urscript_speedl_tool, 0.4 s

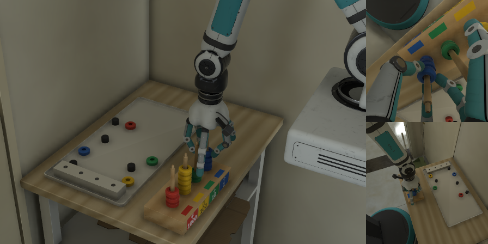R 86 813 1159, 0 100 0, -86 0 50, 27, tips 0 -21 146, 89 -29 145, 13 18 146, -13 18 146, -89 -29 145. Base. Camera 915, 2 53 85, 100 -3 0

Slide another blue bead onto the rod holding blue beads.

speedl(in_tool([0.000, 0.000, -0.042, 0.00, 0.00, 0.00]), a=5)
rq_move(206)
set_thumb([0.000, -0.014, 0.004])
set_index([0.000, 0.000, 0.000])
set_middle([0.008, 0.013, 0.005])
set_ring([-0.010, 0.012, 0.004])
set_little([-0.002, -0.001, -0.001])
set_base([0.000, 0.000, 0.000])
